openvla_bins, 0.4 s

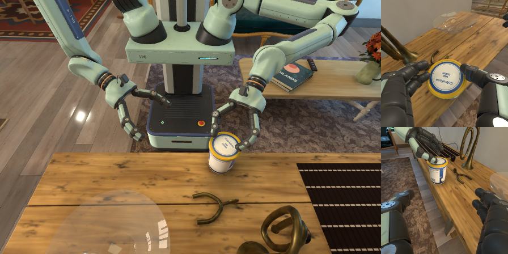R -129 -29 646, 77 63 13, -47 69 -55, 140, tips 0 -82 177, 15 81 178, -15 80 178. L 119 37 601, -46 89 2, -79 -42 45, 70, tips 0 47 176, 15 -46 176, -15 -46 177. Camera 653, 2 -62 -79

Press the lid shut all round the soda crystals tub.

128 128 128 128 128 128 235 128 128 128 128 128 128 128 128 128 128 138 141 127 115 111 118 128 128 128 128 128 128 128 128 128
